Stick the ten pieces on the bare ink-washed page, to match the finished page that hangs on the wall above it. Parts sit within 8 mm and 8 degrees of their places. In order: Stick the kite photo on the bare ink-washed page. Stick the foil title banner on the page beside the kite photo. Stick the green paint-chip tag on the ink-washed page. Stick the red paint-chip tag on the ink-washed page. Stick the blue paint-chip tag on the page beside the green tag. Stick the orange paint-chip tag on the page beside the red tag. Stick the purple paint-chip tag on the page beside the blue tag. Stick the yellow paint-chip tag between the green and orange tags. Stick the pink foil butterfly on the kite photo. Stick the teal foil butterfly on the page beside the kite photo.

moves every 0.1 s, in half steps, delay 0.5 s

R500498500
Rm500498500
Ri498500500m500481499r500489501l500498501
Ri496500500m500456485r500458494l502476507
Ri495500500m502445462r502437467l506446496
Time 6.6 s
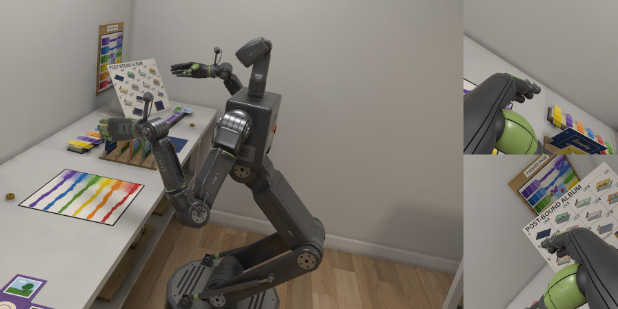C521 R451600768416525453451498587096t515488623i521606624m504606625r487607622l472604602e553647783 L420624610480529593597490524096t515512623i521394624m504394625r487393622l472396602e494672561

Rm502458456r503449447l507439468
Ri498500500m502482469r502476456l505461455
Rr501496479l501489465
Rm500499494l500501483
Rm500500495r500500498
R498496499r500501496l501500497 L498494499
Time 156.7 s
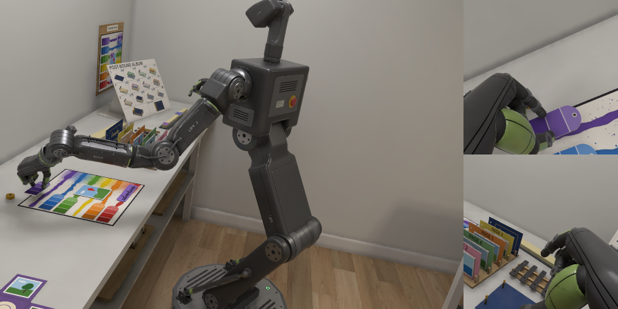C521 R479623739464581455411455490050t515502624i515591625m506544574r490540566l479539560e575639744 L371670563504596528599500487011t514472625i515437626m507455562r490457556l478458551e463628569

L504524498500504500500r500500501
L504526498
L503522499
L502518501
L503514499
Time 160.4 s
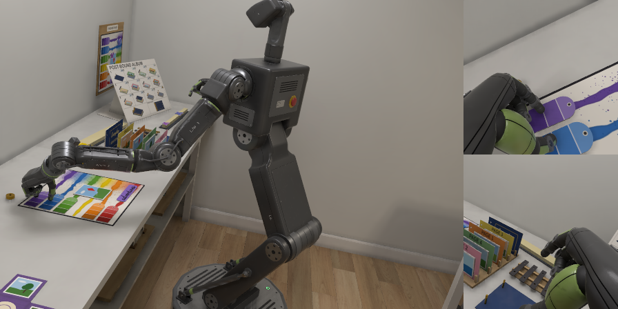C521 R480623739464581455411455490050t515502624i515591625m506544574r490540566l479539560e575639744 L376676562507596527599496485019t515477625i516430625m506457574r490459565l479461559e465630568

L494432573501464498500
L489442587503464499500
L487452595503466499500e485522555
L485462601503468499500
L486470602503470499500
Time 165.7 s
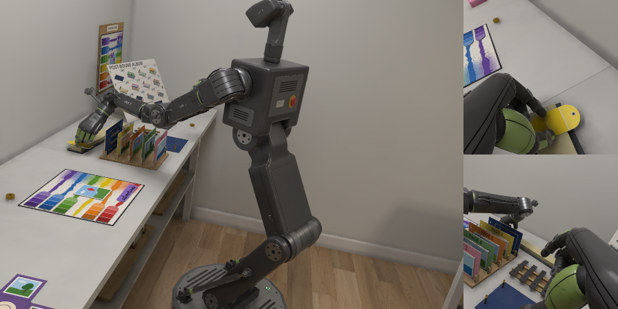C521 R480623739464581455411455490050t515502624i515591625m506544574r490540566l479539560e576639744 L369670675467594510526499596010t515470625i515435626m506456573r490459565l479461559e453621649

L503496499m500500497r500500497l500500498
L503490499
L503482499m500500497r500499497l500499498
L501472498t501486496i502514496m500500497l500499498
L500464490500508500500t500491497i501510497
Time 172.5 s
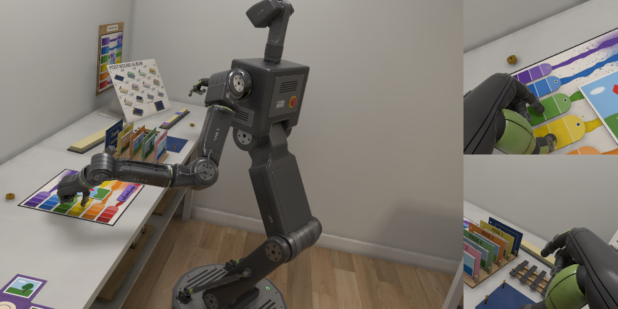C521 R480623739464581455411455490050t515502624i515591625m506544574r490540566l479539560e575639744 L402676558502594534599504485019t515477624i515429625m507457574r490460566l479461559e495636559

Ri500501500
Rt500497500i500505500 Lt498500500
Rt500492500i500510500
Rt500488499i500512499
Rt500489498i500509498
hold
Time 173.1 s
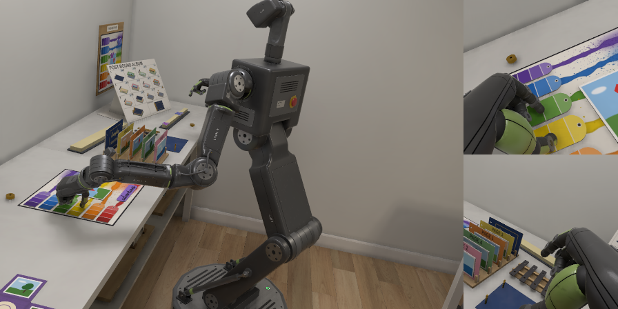C521 R480623739464581455411455490051t515502624i515592625m506544574r490540566l479539560e575639744 L402676558501594534599504485019t516477624i515429625m507457574r490460566l479461559e495636559

hold
Rt500499500 Lt498500500
hold
hold
Lt497500501
hold
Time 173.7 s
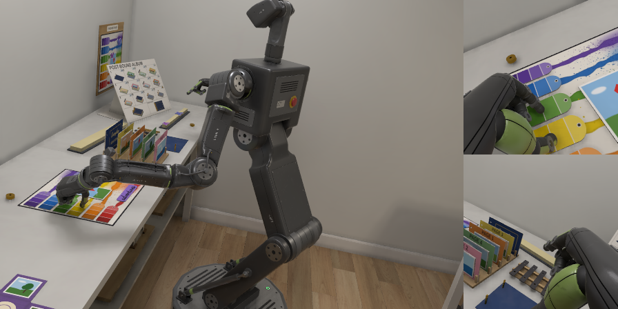C521 R480623739464581455411455490070t515489623i515604624m506544574r490540566l479539560e575639744 L402676558502594534599504485019t516477624i515429625m507457574r490460566l479461559e495636559

hold
hold
hold
Lt497500500
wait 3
Rt500515501i500489501 L502496501501500496500t497500499
Rt500516500i500488501 L502480501498500492500
Rt500514498i500488499 L499456502
Rt500509493i500489490 L502440501t502500500
Rt501511486i501487483 L505422503
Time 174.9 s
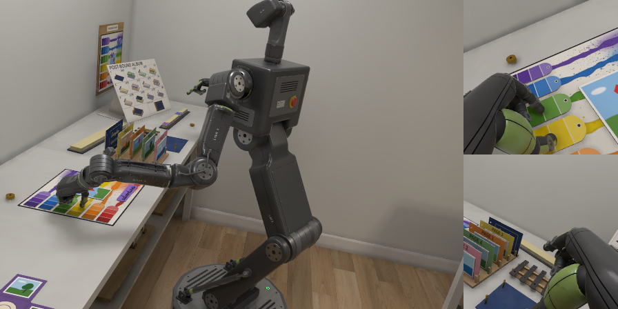C521 R480623739464581455411455490071t515488623i515604624m506544574r490540566l479539560e575639744 L402676558502594534599504485019t515477625i515429625m507457574r490460566l479461559e495636559

Rt501510492i500493495 L505410503
Rt500507498i500496500m500500498r500500498l500500498 L511408505
Rt500502495i500499495m500500501r499500500l501500500 L523414506
Rt499502496i500498497m500499500r499500500l501500500 L544426510
Rt500506495i501495497m500500498r500500498l500501498 L563440514
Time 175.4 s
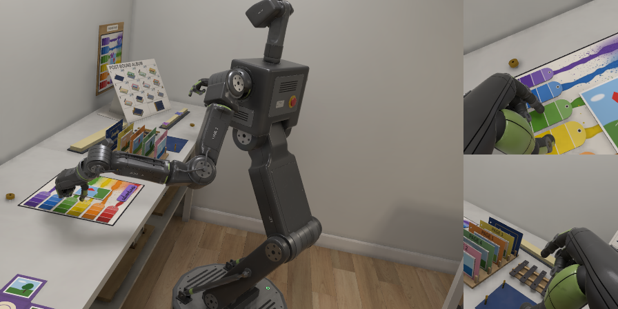C521 R480623739464582455411455490041t515507620i515584620m506544574r490540566l479539560e575639744 L402667558505594533599500485019t513477624i515429625m507457574r490460566l479461559e494632555

Rt499498501i500501500m500500501r500500501l500501500 L578458517501502498500
Rt500501501i500497498m500500499r500500499l500500499 L583474517
Rt500496501i500504500m500500502r500500502l500499501 L579486515
Rt500502499i500498500m500500499r500500499l500500499 L567494512
Rt500498497i500502497m500500501r500500501l500500501 L540498508
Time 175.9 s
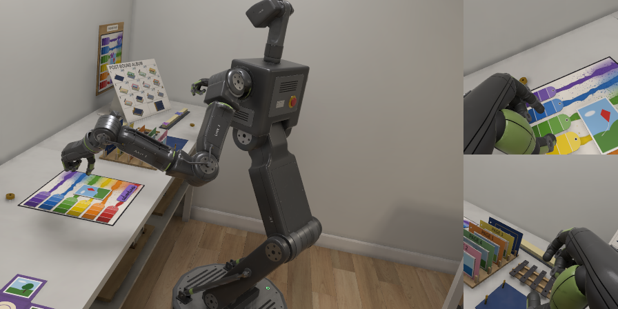C521 R480623739464582455411455490029t516516610i516578611m506543574r490540565l479539559e575639744 L406647559505594533599500486019t515476624i515429625m507457574r490460566l479461559e496628551

Rt500501500i500499499m500500499l501500500 L514498505
Rt500504499i500496498m500500497r500501498l501500498
Rt500499500i500501500m500500501r500500501l501500501
Rt500502499i500498499m500500499r500500499l500500499
Rt501496499i500504499m500500502r500500502l500500502
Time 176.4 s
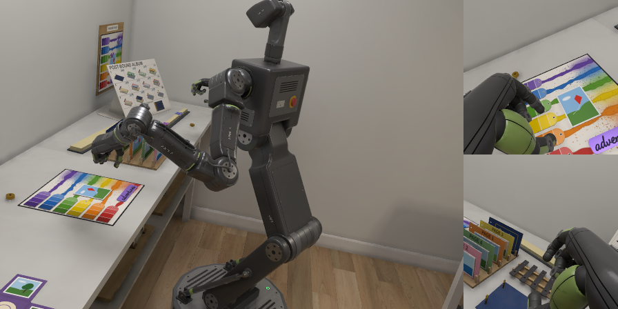C521 R480623739464581455411455490028t515517610i516576611m506543573r490540565l478539558e575639744 L428640563505594533599500485019t515476624i515429625m507457574r490460566l479461559e513631553

R502500504r500500501
R503500507t500497499m500500502
hold
hold
hold
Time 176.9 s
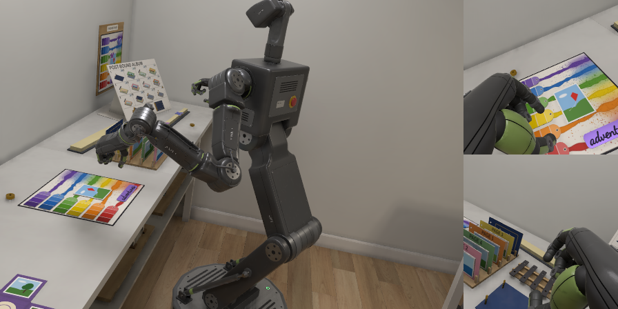C521 R480623739464581455411455490026t515518608i516575609m506543573r490540565l479539558e575639744 L428640563505594534599500485019t515476624i515429625m507457574r490460566l479461559e513631553

hold
R499504502498502496500
R492512504497506491500
R484522509492512483500
R478532511488518475500e478502497
R471542514487524469500e470502494
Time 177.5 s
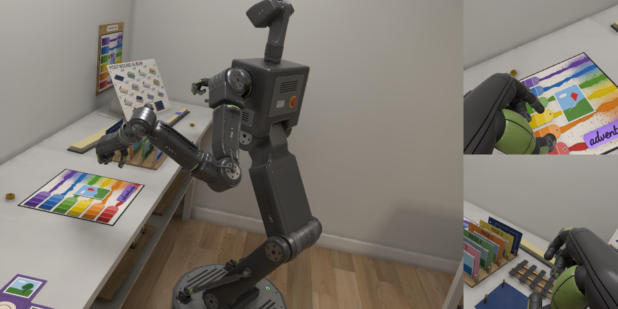C521 R480623739464581455411455490030t516515607i516578608m506543574r490540566l479539560e576639745 L428640563505594534599500485019t515476624i515429625m507457574r490460566l479461559e512631553

R466550518486530464500e465500498
R462556520485536458500e461496500
R461560522484544456500
R460562526487550455500
R460564531490556454500
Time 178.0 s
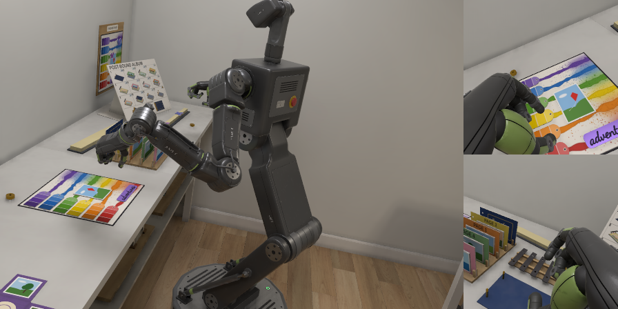C521 R476629741471583452405469503030t516515607i516578608m506543574r490540566l479539560e573638745 L428640563505594534599500485019t515476624i515429625m507457574r490460566l479461559e512631553

R460560534496562456500e450490500
R463556537503568461500e451486501
R466548542508570467500e451484498
R471536546514572473500e450484495
R475526548519570479500e452482496 L503498502
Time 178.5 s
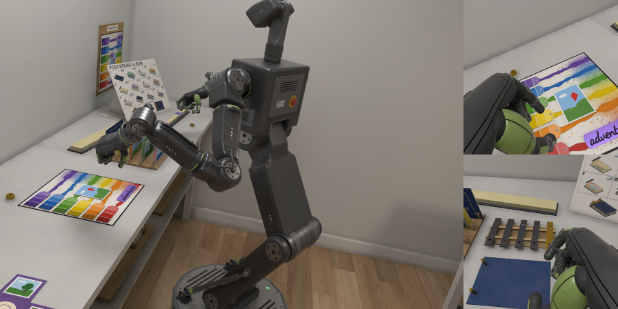C521 R466645747486584448409510541030t516515607i516578608m506543574r490540566l479539560e562637744 L428640563505594534599500485019t515476624i515429625m507457574r490460566l479461559e513631553

R479514549523568487500e455482496
R482502548526562494500e460482495
R485494543527556499500e463484494
R489486541527546504500e468484493
R492484533525538505500e475486495
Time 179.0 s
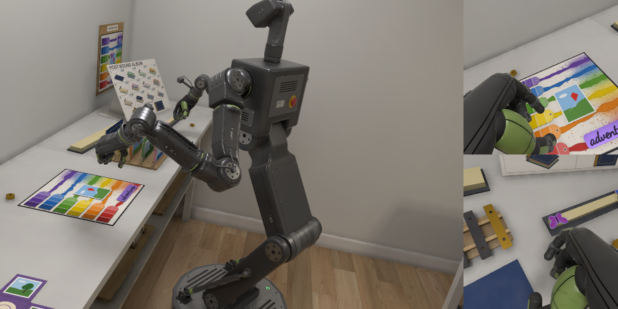C521 R456659759483591463464529589030t516515607i516578608m506543574r490540566l479539560e546633744 L428640563505594534599500485019t515476624i515429625m507457574r490460566l479461559e513631553

R495484525521530505500e479488495
R495486518515522506500e485492497
R498490511509512504500
R501494506
hold
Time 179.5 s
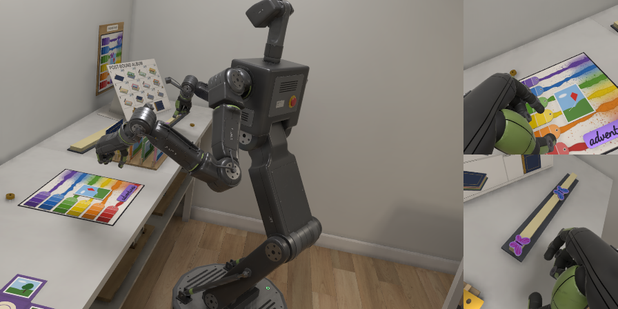C521 R452658771473596496510507599031t516515607i516578608m506543574r490540566l479539560e537628742 L428640563505594534599500485019t515476624i515429625m507457574r490460566l479461559e513631554

hold
hold
R498520518
R495542533
R495550533
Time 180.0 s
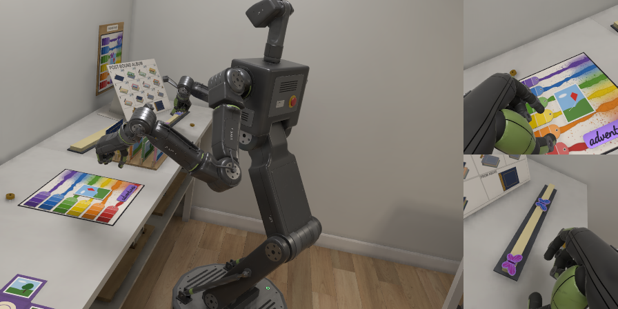C521 R451656774471596506521500598031t516515607i516578608m506543574r490540566l479539560e535627742 L428640563505594534599500485019t515476624i515429625m507457574r490460566l479461559e513631554

R497546522
R499528512
R501508503
hold
R503498499
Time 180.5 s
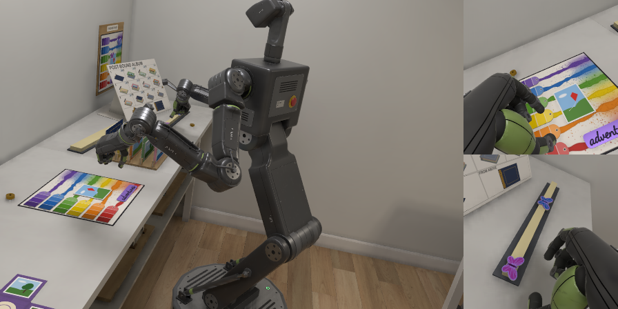C521 R450663780472596506521500598031t516515607i516578608m506543574r490540566l479539560e534627742 L428640563505594534599500485019t515476624i515429625m507457574r490460566l479461559e513631554

hold
hold
R488506507499498502500
R475514512
R467518514
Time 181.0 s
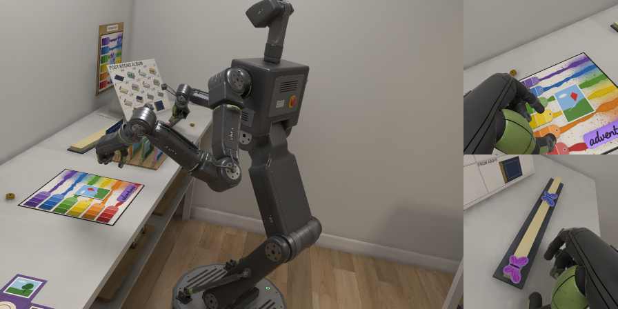C521 R449667781471596506520500598031t516515607i516578608m506543574r490540566l479539560e534628741 L428640563505594534599500485019t515476624i515429625m507457574r490460566l479461559e513631554

R469518513
R483518510
R497520508
R503518507
R504512505
R503506502
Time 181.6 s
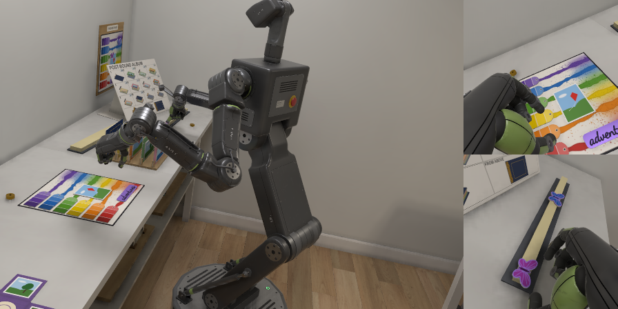C521 R444670783471596505520501598031t516515607i516578608m506543574r490540566l479539560e528624739 L428640563505594534599500485019t515476624i515429625m507457574r490460566l479461559e513631554

hold
hold
R503502499t501504499i500496501
R503498499t501505499
Ri500495500
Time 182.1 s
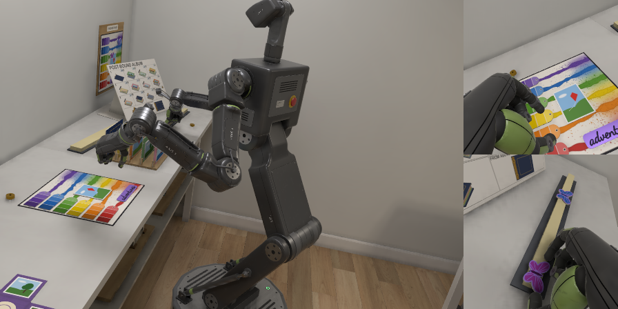C521 R442675785471595505520500598030t516515607i516577607m506543574r490540566l479539560e526623738 L428640563505594534599500485019t515476624i515429625m507457574r490460566l479461559e513631554

Rt500504500i500495500
Rt500501500i500498500
Rt500504499i501495499m500500498r500500498l500500498
Rt500507498i501492497m500500497r500500497
Rt500508498m500500497l501500497
Ri501491497m500500497r500500497
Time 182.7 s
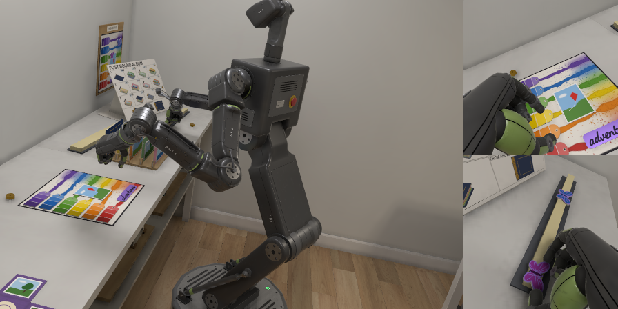C521 R442674785471595505520500598025t517519607i516574608m506543574r490540566l479539560e526624738 L428640563505594534599500485019t515476624i515429625m507457574r490460566l479461559e513631554

Rm500500497r500500497l501501497
R501498498m500500497
R501494498m500500497r500500497l500500498
R501486498m500500497l500500498
R502474501m500500497r500501497l500500498
R502466501500498500500
R502454497500486500500m500500497r500501498l500501498
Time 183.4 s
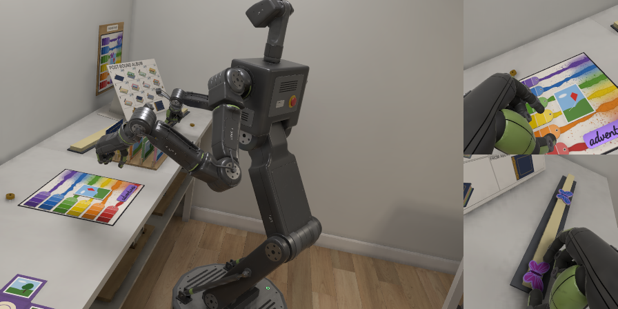C521 R442674785471595505520501598025t517519607i516574608m506543569r490540562l479540555e526623738 L428640563505594534599500485019t515476624i515429625m507457574r490460566l479461559e513631554

R502442494500474500500e528498531
R504436491500468500500e532496534
R502434482500466500500m500501499r500501499l500501499e528496531
R501438474500466500500
R499442470500464500500
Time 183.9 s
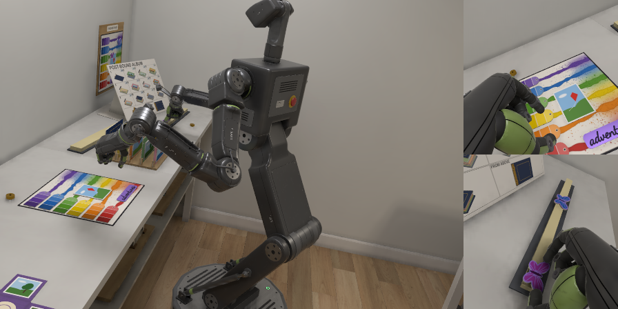C521 R442669784471596505518501598025t517519607i516574608m506544565r490541558l479540553e527623739 L428640563505594534599500485019t515476624i515429625m507457574r490460566l479461559e513631554

R498446467500464500500m500501500r499501499
R500452464500466500500
R499456458497466501500
R500460454497464501500
R498464450500464500500
